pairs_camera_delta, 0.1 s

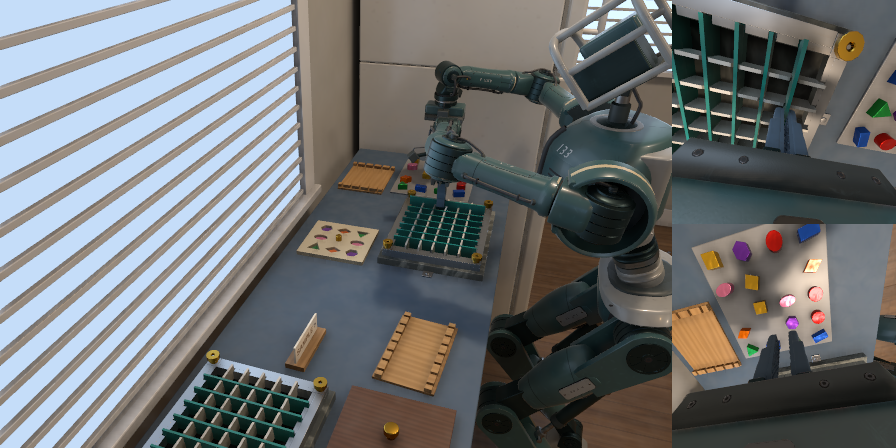R 320 -244 1706, 2 86 50, 95 15 -29, 14. L 287 -61 1553, 2 86 51, 32 -49 81, 3. Base. Camera 799, -1 -86 -51

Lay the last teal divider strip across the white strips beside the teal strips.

R: position x=+0 y=+0 z=+0 | L: position x=+0 y=+4 z=+3 rotation rx=+0.0 ry=+0.0 rz=-0.1 grip=-3 | base forward=+0 left=+0 turn_left=+0.0
